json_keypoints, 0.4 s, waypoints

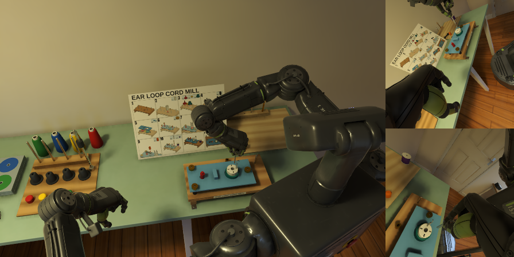R 362 -25 986, -3 -6 -100, -50 -86 7, 0, tips 15 39 124, 17 52 125, 6 45 63, -10 43 56, -22 42 51. L 331 433 996, -1 -1 -100, -40 92 0, 25, tips 15 -19 125, 15 -74 125, 7 -44 74, -10 -40 66, -21 -39 60. Base. Camera -144 405 1770, 63 -32 -71, -48 -88 -3
{"right": {"points": [365.7, -17.3, 1105.3, 366.6, -16.5, 984.9, 356.6, -33.7, 986.3], "thumb": [15.1, 39.2, 124.0], "index": [16.5, 51.9, 125.5], "middle": [6.2, 45.2, 63.1], "ring": [-10.0, 42.9, 55.5], "little": [-21.9, 41.6, 50.8]}, "left": {"points": [331.9, 433.4, 1115.8, 321.8, 453.3, 995.8, 340.0, 411.9, 995.9], "thumb": [15.1, -18.9, 124.5], "index": [15.2, -74.1, 125.2], "middle": [6.6, -44.0, 74.2], "ring": [-10.0, -40.5, 65.9], "little": [-21.1, -39.2, 59.8]}, "base": [0.0, 0.0, 0.000]}

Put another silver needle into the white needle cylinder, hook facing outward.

{"right": {"points": [364.3, -16.4, 1063.3, 364.3, -15.2, 942.9, 355.3, -33.0, 944.4], "thumb": [17.6, 50.1, 120.1], "index": [18.3, 40.6, 121.1], "middle": [6.2, 45.2, 63.0], "ring": [-10.1, 42.7, 55.6], "little": [-21.2, 40.6, 51.7]}, "left": {"points": [333.2, 433.2, 1115.6, 322.8, 452.7, 995.6, 340.9, 411.9, 995.7], "thumb": [15.4, -19.3, 124.2], "index": [15.2, -74.1, 125.1], "middle": [6.6, -44.0, 74.3], "ring": [-10.1, -40.4, 65.1], "little": [-21.6, -39.1, 59.4]}, "base": [0.2, 0.1, 0.000]}
